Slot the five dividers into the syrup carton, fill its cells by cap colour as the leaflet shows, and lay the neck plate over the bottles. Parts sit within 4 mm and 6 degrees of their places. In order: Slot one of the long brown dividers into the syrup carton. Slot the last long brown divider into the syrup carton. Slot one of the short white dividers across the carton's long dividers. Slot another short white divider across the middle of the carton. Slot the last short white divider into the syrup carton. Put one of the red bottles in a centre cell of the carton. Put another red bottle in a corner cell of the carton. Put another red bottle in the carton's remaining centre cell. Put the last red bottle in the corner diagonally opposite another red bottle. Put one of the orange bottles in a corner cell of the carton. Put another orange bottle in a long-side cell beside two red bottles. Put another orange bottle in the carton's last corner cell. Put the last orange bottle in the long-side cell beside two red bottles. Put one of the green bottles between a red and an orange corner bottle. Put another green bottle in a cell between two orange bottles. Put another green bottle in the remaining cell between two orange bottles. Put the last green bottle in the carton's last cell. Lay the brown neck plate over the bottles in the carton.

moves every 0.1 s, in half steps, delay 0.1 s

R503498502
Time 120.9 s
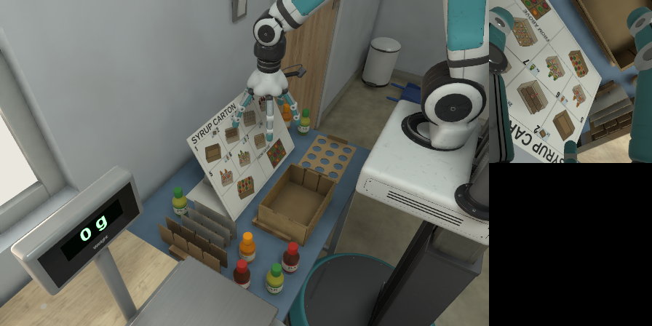C544 R520651446500600500446500416158t500410647i585472647m553573647r447573647l415472647e594524418

B495500500
B482500500
B465500500
R510494494 B454500500
B451500500
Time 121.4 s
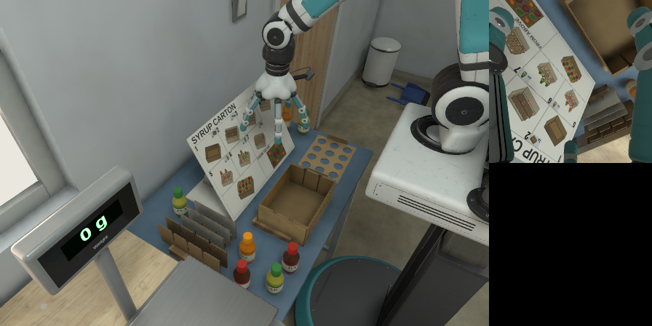C544 R528651441501600500446500416158t500410647i585472647m553573647r447573647l415472647e600524414

B457500500
B471500500
B488500500
hold
hold
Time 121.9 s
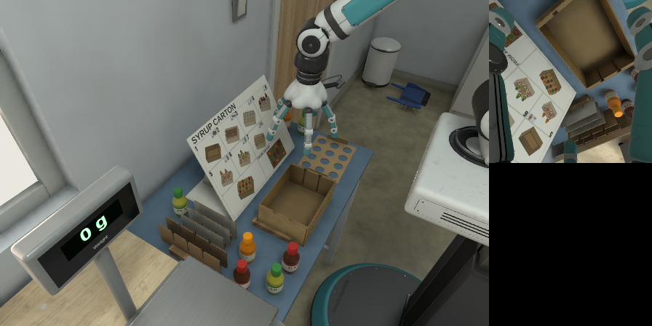C544 R542651432500600500446500416158t500410647i585472647m553573647r447573647l415472647e615524404

hold
hold
hold
hold
hold
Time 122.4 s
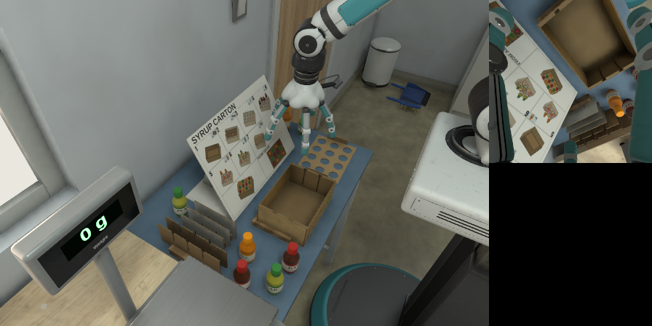C544 R541651432500600500446500416158t500410647i585472647m553573647r447573647l415472647e615524405

hold
Ri505498498l495498498
Ri514496493l486496493
Ri518494490l482494490
Ri520494486l480494486
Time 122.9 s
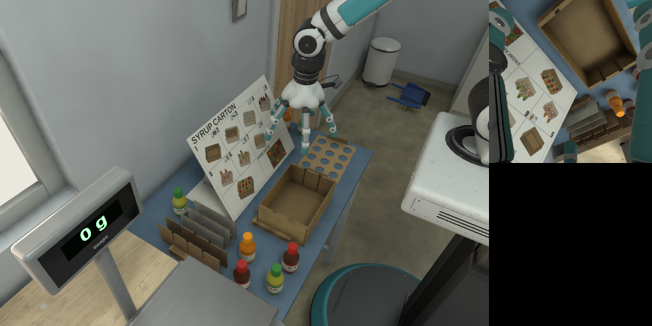C544 R541651433500600500446500416158t500410647i594470643m553573647r447573647l406470643e615524405

Ri516495488l484495488
hold
hold
hold
R499500495t500502500m499498500r501498500
R491504488498500499500t500505500m497496500r503496500
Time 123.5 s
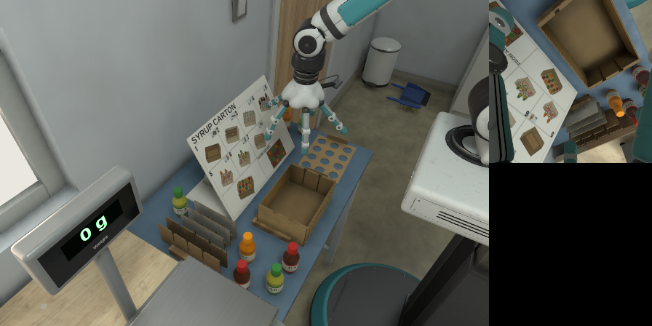C544 R541651433500600500446500416158t500410647i613463629m553573647r447573647l387463629e615524405

R482508480t500509500m495493500r505493500
R473512475498500499500t500510500m494492500r506492500
R468516467497500498500t500510500m494492500r506492500
R464518463t500507500m494492500r506492500
R462520462497502501500t500506500m494491500r506491500
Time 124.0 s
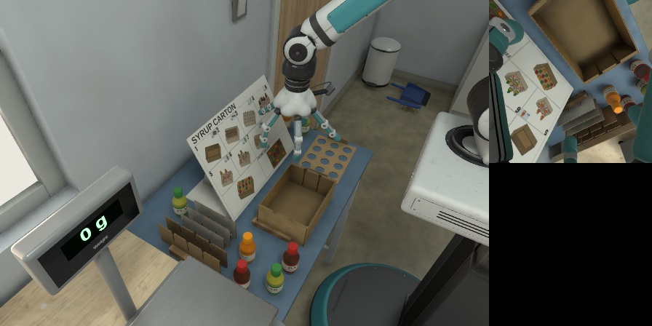C544 R535654426502600498446500416139t500422647i613463629m546563647r454563647l387463629e609526405

R459520462497502501500t500505500m494491500r506491500
R459520462t500506500m494491500r506491500
R458518464497500501500t500507500m493491500r507491500
R458518464496500500500t500508500m493491500r507491500
R458520464t500508500m493491500r507491500
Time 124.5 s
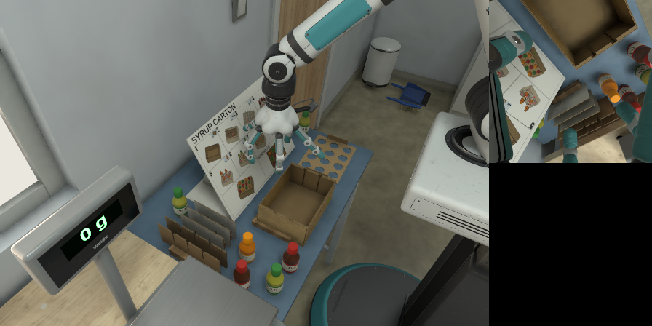C544 R524660416503600497445499417112t500432647i613463629m537550647r463550647l387463629e598530403

R458520464498500499500t500508500m493491500r507491500
R456520465497500501500t500508500m493491500r507491500
R455520467496500500500t500508500m493490500r507490500
R456520468t500509500m493490500r507490500
R455520469498500499500t500510500m493490500r507490500
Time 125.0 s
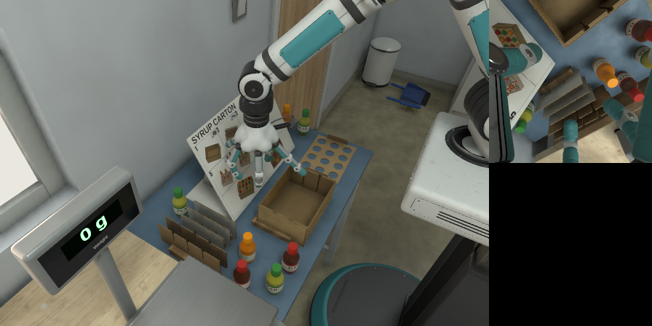C544 R511665406504600494445497417081t500445647i613463629m527537647r473537647l387463629e587537401

R454520468496502500500t500511500m493490500r507490500
R454520471t500511499m493490499r507490499
R453522473497500501500t500511499m493490499r507490499
R452522475497500498500t500511500m493490500r507490500
R451522476t500511500m493491500r507491500
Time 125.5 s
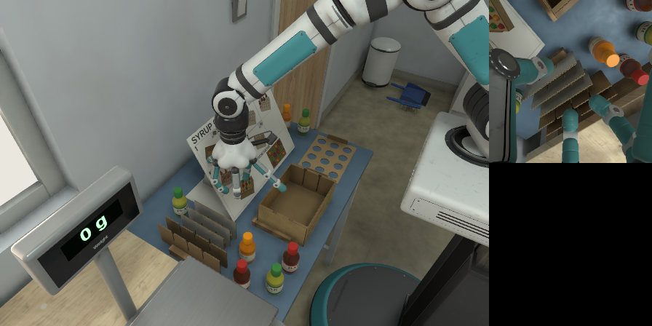C544 R498672398505599492444496417047t500461646i613463629m516522647r484522647l387463629e576546399

R449524480496500500500t500511500
R451524481496500500500t500511500m497495499r503495499
R452526483496502500500t500511500m497496500r503496500
R451526485496502500500t500511500
R449528489t500506497i499500501m495494497r505494497l501500501
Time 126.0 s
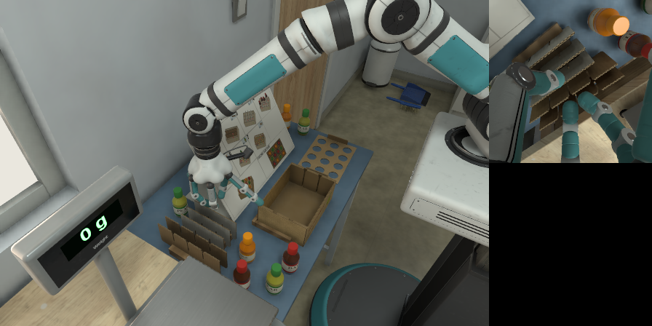C544 R485679392508599488444495418020t500478647i613463629m509513647r491513647l387463629e565560397

R449528491497500498500t500501500i500500499m500499500r500499500l500500499
R450530494497500498500t500502500
R454532496496502500500t500504498i499500500m498497498r502497498l501500500
R460530497496502500500t500513493i499500501m493491493r507491493l501500501
R465526500496500500500t500501501i503499497m500502500r500502500l497499497
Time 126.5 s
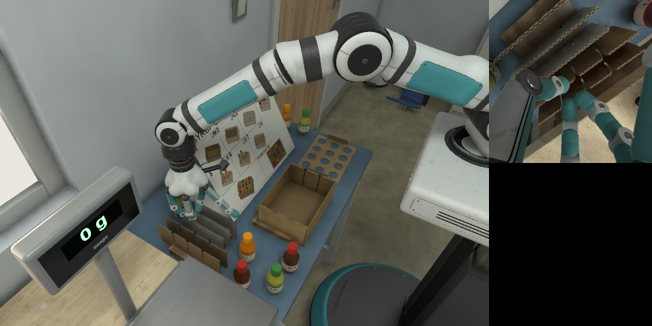C544 R471687389510598485443493418011t500485646i609465632m508510646r492510646l391465632e556578397

R476520502496500500500t500500501m499500500r501500500
R486514501t500502499i500500499m496498498r504498498l500500499
R495506501t500497502i504499496m501503502r499503502l496499496
Ri504499496l496499496
Ri507498493l493498493
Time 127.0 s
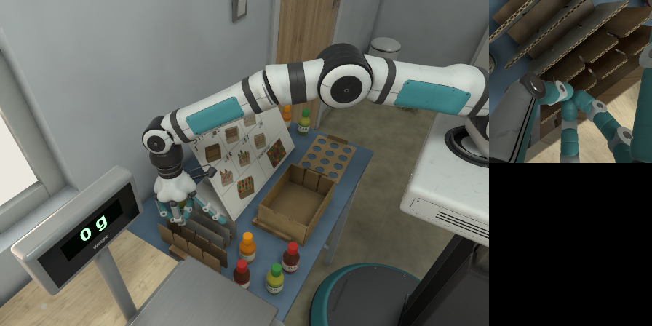C544 R464692389511598482443492418003t500491643i607465634m507507645r493507645l393465634e552592398

hold
Ri504499496l496499496
hold
R504496500i504499496l496499496
R506494501i504499496l496499496
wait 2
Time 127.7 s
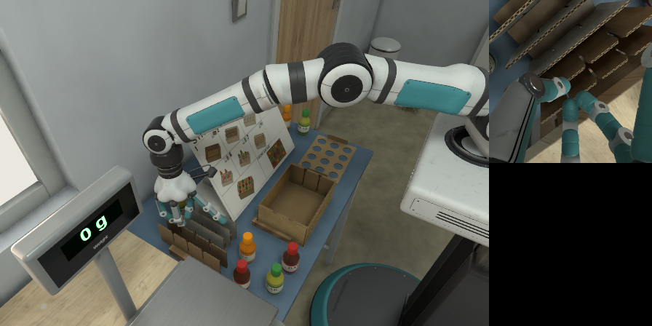C544 R464692389511598482443491418011t500486647i609465633m508511647r492511647l391465633e552591398

hold
R501510498
R499524497
R501534498
R502534501500502500500
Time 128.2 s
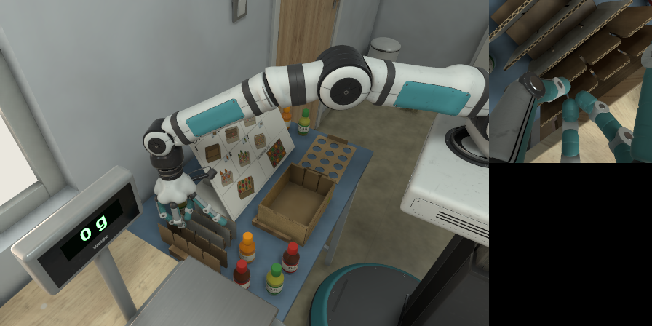C544 R464695389511598482443492418011t500486647i609465633m508511647r492511647l391465633e552593398

R504532500
R504528500
R504516500
hold
hold
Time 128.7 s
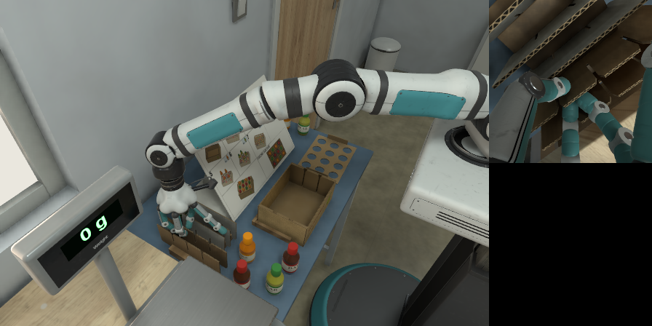C544 R464703389511598482442492419011t500486647i609465633m508511647r492511647l391465633e551600398

Rt500502500m499498500r501498500
Rt500505500m497496500r503496500
Rt500505500
Rt500505500m496495500r504495500
Rt500505500m495494502r505494502
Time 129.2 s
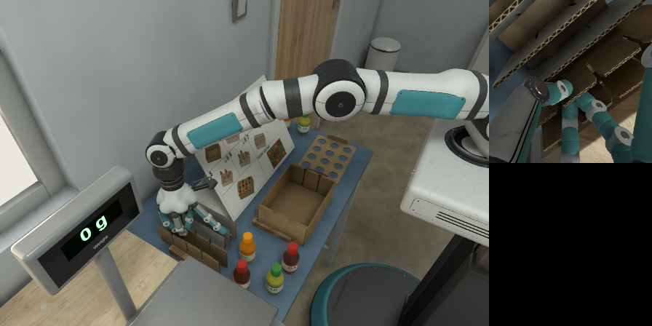C544 R464703389511598482442492419005t500490647i609465633m507508648r493508648l391465633e551600398

Rt500504498i503498497m494494499r506494499l497498497
R503498499t500512491i501499499m491489489r509489489l499499499
Rt500520485i498500502m486483481r514482481l502500502
Rt500523483i495502505m486483480r514483480l506502505
Rt500522485i493502506m485482482r515482482l507502506
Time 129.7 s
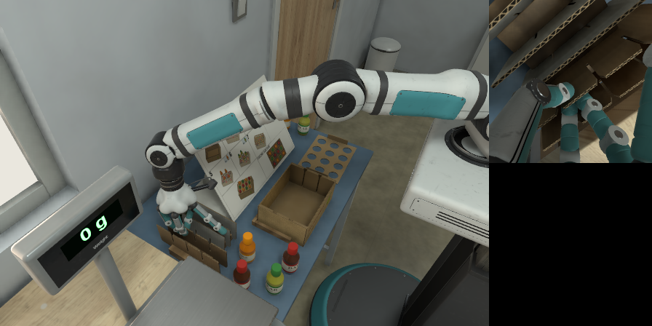C544 R464703389511598482442492419000t500494645i609465633m506507648r494507649l391465633e551600398

Rt500519487i493502505m486480483r514480483l506502505
Rl505502503
Ri497501502l503501502
R503494502i495502503l502501501
R503474502i494502504l505502503
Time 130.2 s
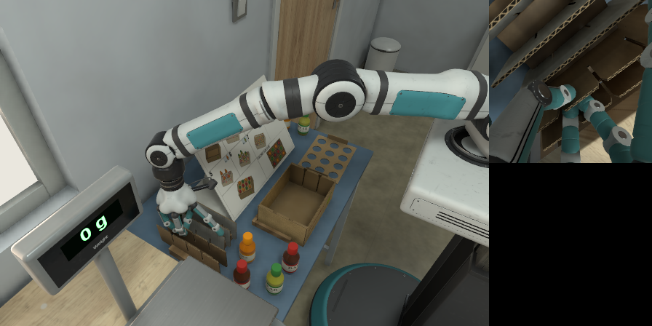C544 R464703389511598482442492419000t500495644i600467639m506508648r494508648l400467639e551600398

R504448500500498500500
R504422498500490500500i496501502l505502503
R507408495502482501500i498501501l504501502
R513400486501474503500
R523400481501466503500i498501501l503501502
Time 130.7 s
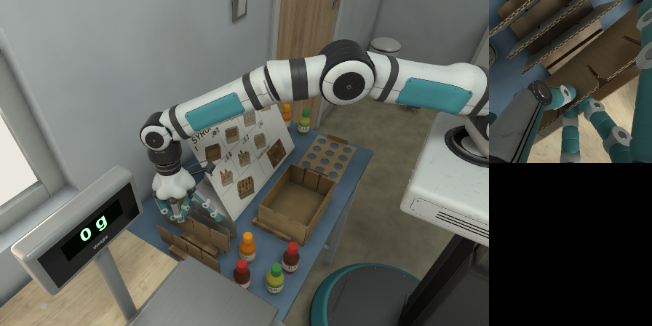C544 R464686388511598484450491414000t500495644i594469643m506508648r494508648l406470643e552589397

R534418481502462501500l503501501
R547440483502462501500
R557460489502462501500
R565472496502460501500i498501501l502500501
R575484502500460500500
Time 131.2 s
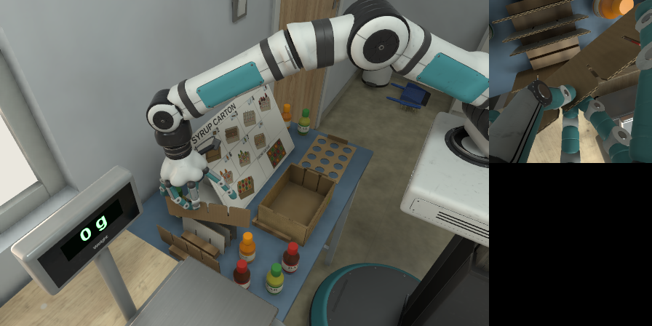C544 R475669384514598489482492402000t500495644i592470644m506508648r494508648l410471644e560569394

R582492511500462500500
R585498517500462500500
R589502522501462498500
R592504526501462498500
R594506529501462498500
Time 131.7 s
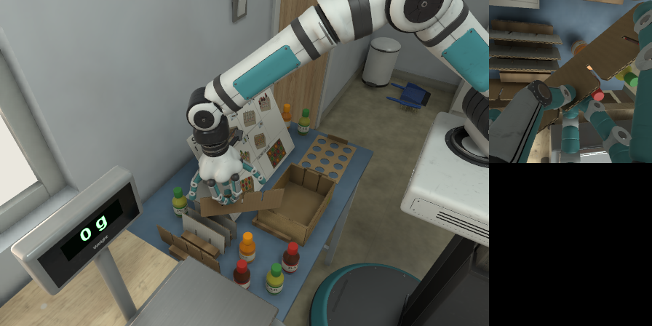C544 R497669388517598495518492402000t500495644i590471645m506508648r494508648l411471645e571552394

R596510533501460498500
R597512536499460497500
R596512537499462497500
R595514539500462496500
R595516539500462496500
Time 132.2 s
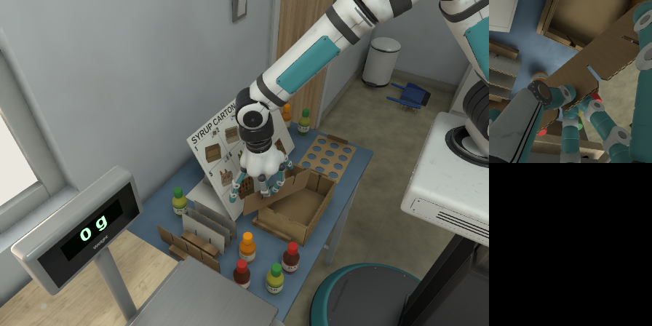C544 R522672398519598501552491415000t500495644i590471645m506508648r494508648l411471645e583540396

R591518539499462495500
R586520539499462495500
R578520534499464495500
R557516526500470496500
R535512516500478496500
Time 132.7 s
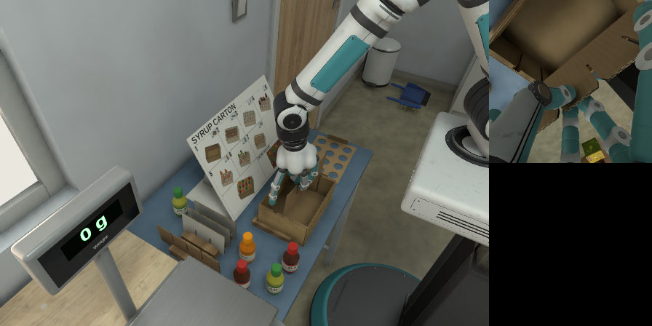C544 R544678408522597507577487437000t500495644i590471645m506508648r494508648l411471645e590535399

R518506506499488497500
Rt500519486i499500500r515480483
R502498501
hold
hold
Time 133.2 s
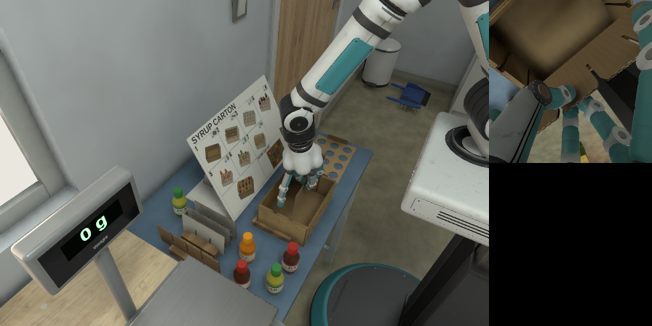C544 R547679409523597508581486444000t500496644i589471645m506508648r494508648l411471645e591534400

hold
R502508501498502499500
R501518503498502496500m486481484
R498524503498502496500
R501522503
R504520500
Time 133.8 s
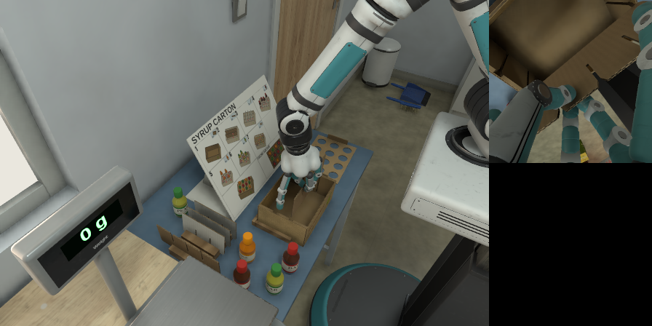C544 R546683410525597507580483443000t500496644i589471645m506508648r494508648l411471645e587537400

R504522500
R503540499
R502558501
R502566501
R502564501
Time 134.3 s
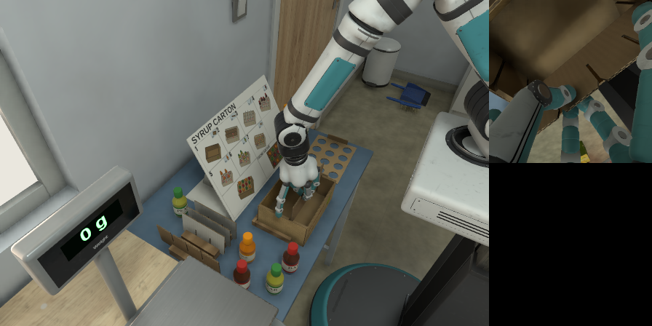C544 R546693410525597506580483443000t500496644i589471645m506508648r494508648l411471645e580543401

R503550499
R503532499t500515490m489485488r511485488
R504514500t500505497m496495497r504495497
Rt500499500m500501500r499500500
hold
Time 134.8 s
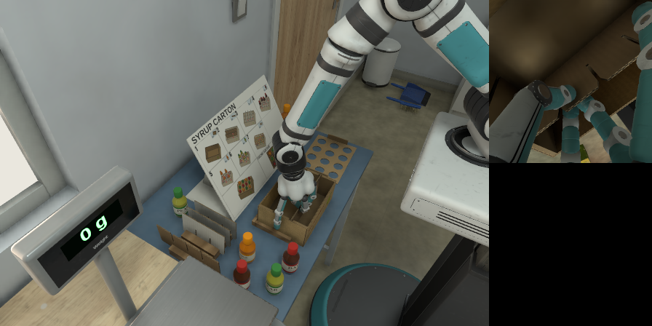C544 R546704410525597506580483443001t500495644i589471645m506509648r494509648l411471645e572551402

Rt500499500m500500499r500500499
Rt500499500m500500499r500500499
Rt500497500m501501499r499502499
Rt500494500i508497496m502503499r498503499l495498497
Rt500492501i513496492m501502499r499502499l488497494
Rt500495501i513496492m501501499r499501499l479494486
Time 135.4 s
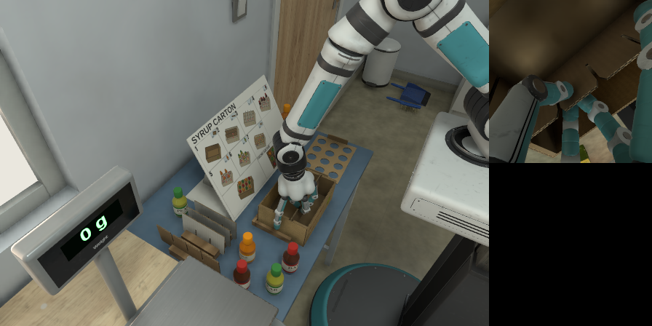C544 R546704410525597506580483443010t500489645i593470643m508511647r492512648l409470644e572550402

Rt500498501i513496491r500500499
Rt500500501i510497493l490497492
Ri508497493l494498495
Ri506498495
Rl498499498
